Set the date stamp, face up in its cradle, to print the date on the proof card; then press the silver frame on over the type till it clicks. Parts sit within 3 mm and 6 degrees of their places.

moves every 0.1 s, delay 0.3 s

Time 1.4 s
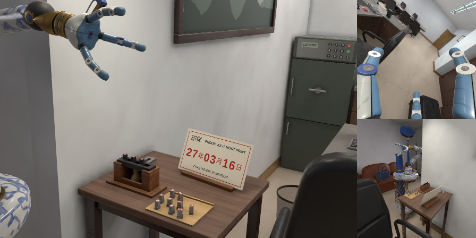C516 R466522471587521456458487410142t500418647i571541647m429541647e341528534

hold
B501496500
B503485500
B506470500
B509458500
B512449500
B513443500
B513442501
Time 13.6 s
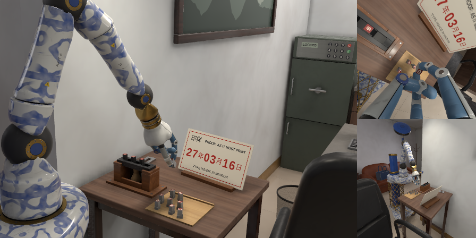C516 R490616539532589533589484457024t500529602i513507650m487508650e430499481

R460497533486507516500
R469505526490505510500
R480509516495502505500
R491507506
R497503502500500501500
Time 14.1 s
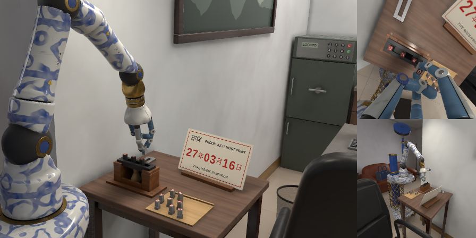C516 R469613555509599514585500447024t500529602i513507650m487508650e427502492

hold
hold
hold
hold
R501499500
hold
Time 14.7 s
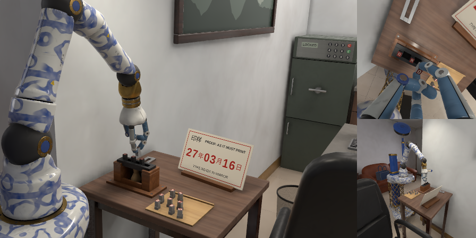C516 R466615557507599513584501446024t500529602i513507650m487508650e428503494

hold
hold
R500503500502500502500
R500506500503500504500
R501510499
R500512499
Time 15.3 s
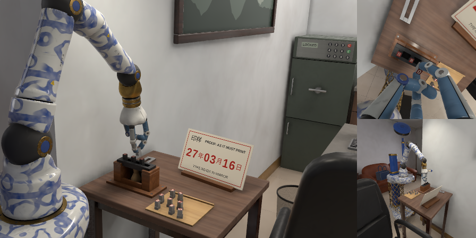C516 R466615557506599514584502446024t500529602i513507650m487508650e428503494

R500512500
R500510500
R500507499
R500505499
R500502499
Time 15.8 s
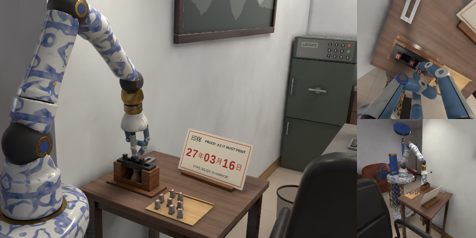C516 R466621557504599515584505446024t500529602i513507650m487508650e431505497

R500501499
R501500499498500502500
R502501500495500503500
R503502502492500505500
R503503503491500505500
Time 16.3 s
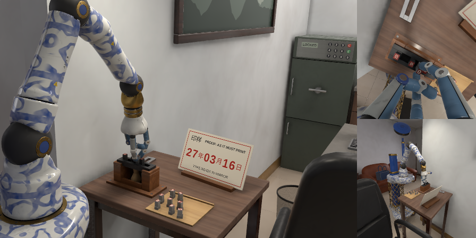C516 R466623556503599514584505446024t500529602i513507650m487508650e432505498

R503504502494500504500
R502504501
R501503500
R500502500
hold
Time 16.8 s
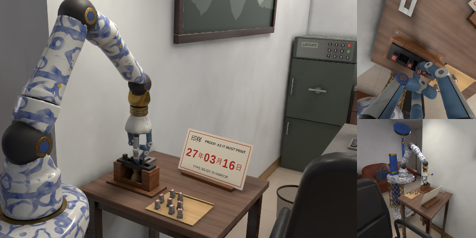C516 R468624557496600503584505446024t500529602i513507650m487508650e435509503

hold
hold
Ri503501500m497501500
hold
Ri502502500m498502500
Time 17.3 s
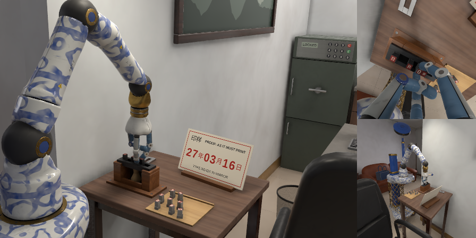C516 R468625557496600504584505446024t500529602i513507650m487508650e435509504

Ri502502500m498502500
Ri502502500m498502500
Ri502502500m497501500
Ri503502500m497501500
Rm497501500
Ri503501500m498502500
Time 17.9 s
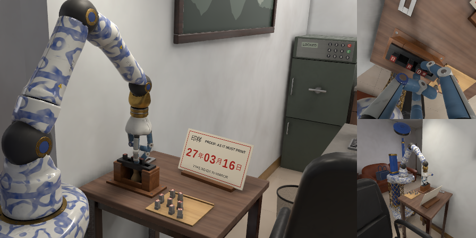C516 R468625557496600504584505446030t500529602i517510650m483510650e435509504

Ri503501500m498502500
Ri503501499m498502499
Ri502502499m497501499
R500498500i502502499m497501499
R501489498500499499500
R505480494502496498500i500500499m500500499
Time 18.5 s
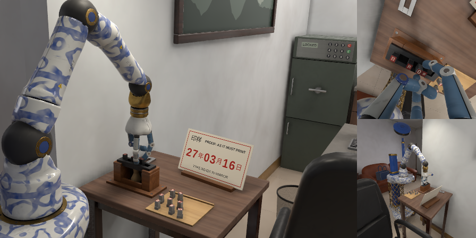C516 R468625557496600504584505446036t500529602i521512649m479512649e435509504

R515480479508487492500
R527486465514478485500i499499499m501500499
R531495458515471477500i499499499m501500499
R531503459512467473500
R532509459502464474500
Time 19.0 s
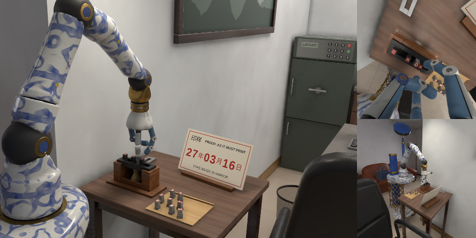C516 R472618551503599512590502457038t500529602i522513648m478513648e432503491

R535513459491463479500
R536516461481463491500
R536519464474464503500
R535525468474467512500
R531530473478471516500
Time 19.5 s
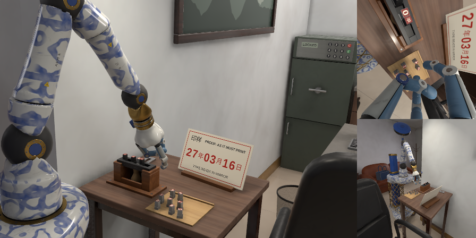C516 R490621530527592527593467518036t500529602i521512647m479513647e437501479

R521530482486480512500
R510525491493489506500
R502514497498495502500
hold
R500500500
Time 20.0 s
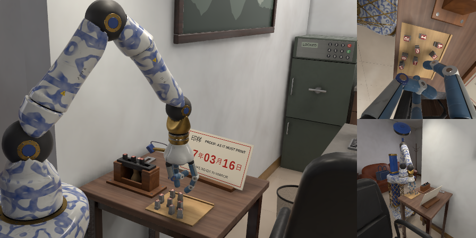C516 R504635516501600501574499568036t500529602i521512647m479513647e460513483

hold
R500501500
R498505498500501500500
R496509496500502500500
R497511497
